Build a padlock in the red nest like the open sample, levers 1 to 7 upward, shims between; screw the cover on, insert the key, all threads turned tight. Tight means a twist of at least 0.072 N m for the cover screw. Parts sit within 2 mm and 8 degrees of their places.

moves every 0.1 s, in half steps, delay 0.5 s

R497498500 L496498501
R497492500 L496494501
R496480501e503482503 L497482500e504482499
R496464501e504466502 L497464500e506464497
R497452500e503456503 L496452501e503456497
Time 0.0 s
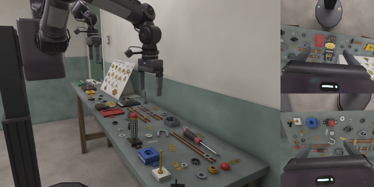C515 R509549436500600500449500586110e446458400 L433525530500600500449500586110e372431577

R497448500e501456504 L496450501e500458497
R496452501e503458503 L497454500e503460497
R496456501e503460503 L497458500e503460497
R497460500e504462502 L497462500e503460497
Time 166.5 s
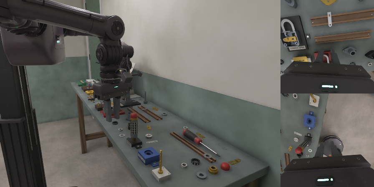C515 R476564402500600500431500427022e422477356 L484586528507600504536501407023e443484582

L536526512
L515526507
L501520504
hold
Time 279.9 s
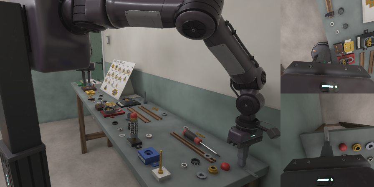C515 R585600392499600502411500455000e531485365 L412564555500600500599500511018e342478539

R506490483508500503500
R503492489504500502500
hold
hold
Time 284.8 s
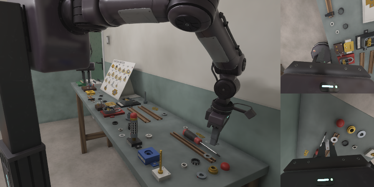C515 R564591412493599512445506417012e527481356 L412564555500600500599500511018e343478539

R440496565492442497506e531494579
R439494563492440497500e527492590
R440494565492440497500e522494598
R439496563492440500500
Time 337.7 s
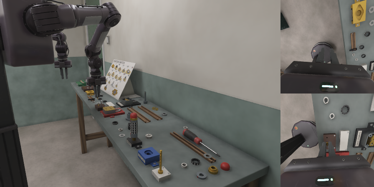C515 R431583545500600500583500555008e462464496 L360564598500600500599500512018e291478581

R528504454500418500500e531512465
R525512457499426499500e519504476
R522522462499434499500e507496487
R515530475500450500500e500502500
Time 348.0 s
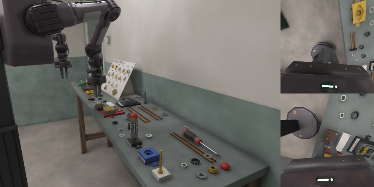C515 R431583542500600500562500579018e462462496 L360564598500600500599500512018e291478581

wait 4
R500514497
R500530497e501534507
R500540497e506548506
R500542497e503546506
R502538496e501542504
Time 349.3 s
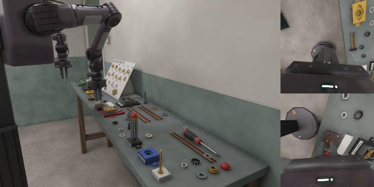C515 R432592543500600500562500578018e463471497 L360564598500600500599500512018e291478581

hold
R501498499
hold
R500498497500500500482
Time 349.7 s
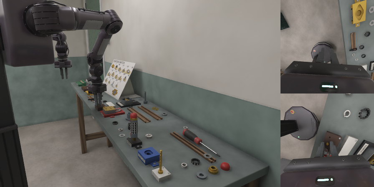C515 R432597542500600500562500579018e464477497 L360564598500600500599500512018e291478581

hold
hold
hold
hold
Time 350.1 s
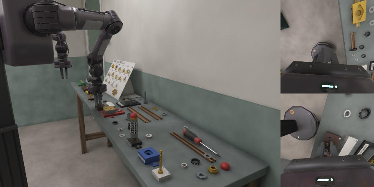C515 R432597542500600500562500579018e464477496 L360564598500600500599500512018e291478581

hold
hold
hold
R500480497
R500458497
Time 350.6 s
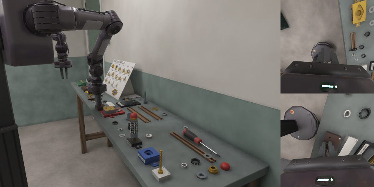C515 R432597542500600500562500579008e464477496 L360564598500600500599500512018e291478581

R500434497
R500420494500498500500
R509424483499488499500
R516440471499478499500
R527462453500462500500
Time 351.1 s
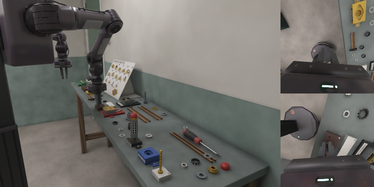C515 R432594542500600500562500579007e464476496 L360564598500600500599500512018e291478581

R538480436500450500500
R546492429500440500500
R544498428500434500500e537490440
R543504429500434500500e544514433
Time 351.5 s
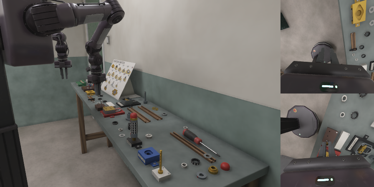C515 R433577539501600500555500584007e468462490 L360564598500600500599500512018e291478581

R540514435499438501500e537512440
R532530447499446499500e524516464
R521546464499456499500e519538482
R510554479500470500500e510546502
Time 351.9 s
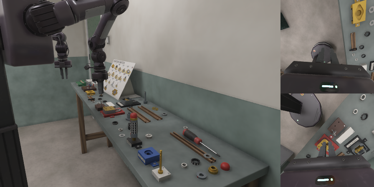C515 R443574525500600501513499599007e475456478 L360564598500600500599500512018e291478581

R504552493500482500500e502536514
R500538497500490500500
R500524497
R500510497
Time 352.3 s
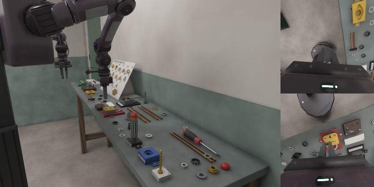C515 R449581513500600500472500596007e482462468 L360564597500600500599500512018e291478581

hold
hold
hold
hold
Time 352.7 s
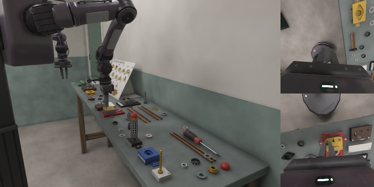C515 R450589513500600500464500593007e482467470 L360564598500600500599500512018e291478581

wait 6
R499508499
R499514499
R500514497
R500508497
R500504497
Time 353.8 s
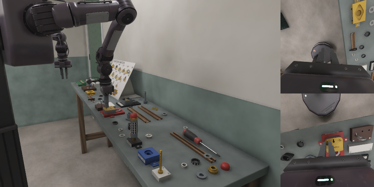C515 R450590513500600500464500593007e482468470 L360564598500600500599500512018e291478581

hold
hold
R500496497
R500488497
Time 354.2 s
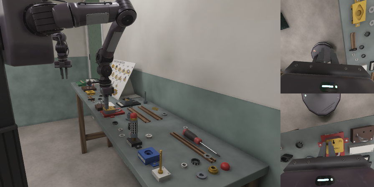C515 R450593513500600500464500593007e482470471 L360564598500600500599500512018e291478581

hold
hold
hold
R500498497
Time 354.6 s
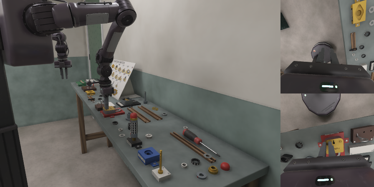C515 R450593513500600500464500593007e482470471 L360564598500600500599500512018e291478581

hold
hold
hold
hold
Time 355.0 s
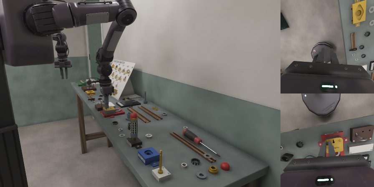C515 R450591513500600500464500593007e482469471 L360564598500600500599500512018e291478581

hold
hold
hold
R500504497
R500510497
R500510497
R500506497
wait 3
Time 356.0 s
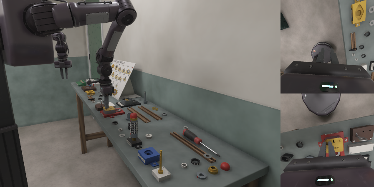C515 R450592513500600500464500593007e482469471 L360564598500600500599500512018e291478581

R500502497
R500504497
hold
hold
R499502499501550501500e513532476
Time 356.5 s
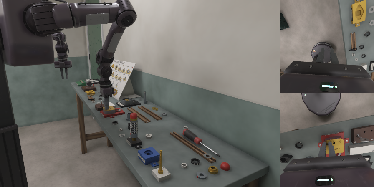C515 R450593513500600500464500593007e482470471 L360564598500600500599500512018e291478581

R499502499501600501500e524564455
R500502497501614501500e518564455
R500502497501616501500
R500502497500618500500
R500502497500618500500
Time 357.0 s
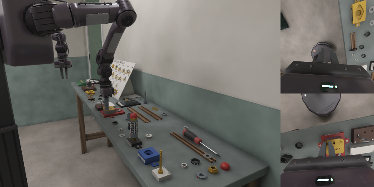C515 R450594513500600500469500595007e483473469 L360564598500600500599500512018e291478581

R500502497500618500500
R500502497500618500500
R500502497503618500500
R500502497503618500500e497520491
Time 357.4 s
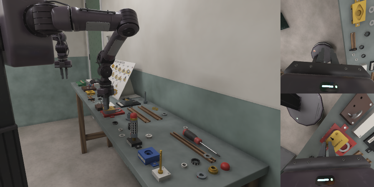C515 R450594513499600500542500591007e485482463 L360564597500600500599500512018e291478581

R500502497500618500500
R500502497500618500500e499516496
R500502497500616500500
R500502497501616501500
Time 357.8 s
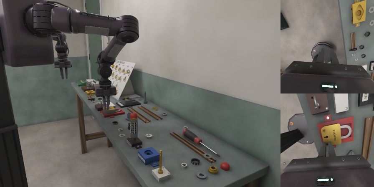C515 R450594513500600500597500523007e486488459 L360564598500600500599500512018e291478581

R500502497501618501500
R500502497500618500500e496522496
R500502497500616500500
R500502497500616500500
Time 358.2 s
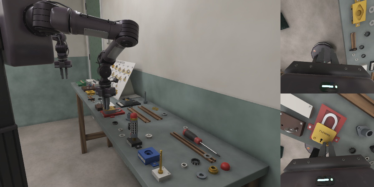C515 R450594513501600501579500438007e486492456 L360564598500600500599500512018e291478581

R500502497501618501500e496512498
R500502497501618501500e498496507
R501502499500616500500
R501502499500616500500e499506501
